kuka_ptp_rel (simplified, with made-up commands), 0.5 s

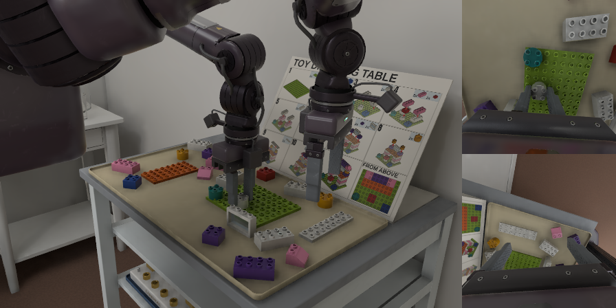R joints 117 43 -123 106 -71 15 38, 475 -216 135, 0 0 -100, -93 -37 0, 110. L joints 93 5 -111 84 -69 5 -103, 463 -20 32, 0 0 -100, 100 -3 0, 30. Torso joints 685. Base. Camera -60 -610 422, 60 72 -35, 77 -64 0

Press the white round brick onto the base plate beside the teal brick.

R: PTP_REL {A1 0.05, A2 0.08, A3 0.03, A4 0.22, A5 -0.02, A6 -0.09, A7 0.13}
L: PTP_REL {A1 0.13, A2 0.17, A3 0.10, A4 0.42, A5 -0.06, A6 -0.16, A7 0.25}
L: GRIP(42.1)
